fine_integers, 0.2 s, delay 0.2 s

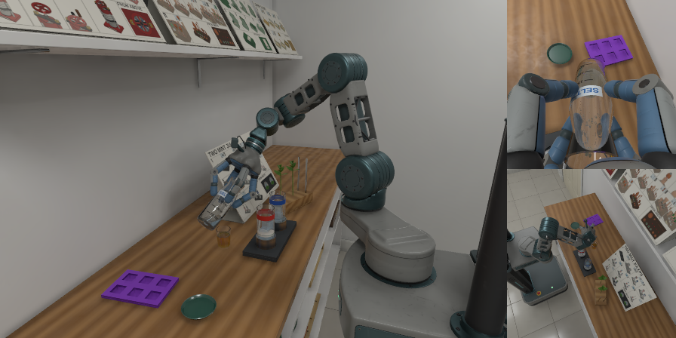R 517 -86 205, 30 59 -75, 59 -73 -33, 52, tips 0 -36 156, 36 0 157, 0 35 157, -34 0 157. Base. Camera 148 696 564, 32 -90 -31, -94 -33 -2
51718,-8567,20487,-24371,-7051,-6619,5210,0,-3645,15633,3608,0,15701,0,3465,15686,-3400,0,15690,0,0,0

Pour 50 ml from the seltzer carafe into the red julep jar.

55535,-6391,20432,-25791,-10231,-5380,3706,0,-1237,14553,-491,400,13399,300,-535,13486,-97,400,14093,0,-1,0
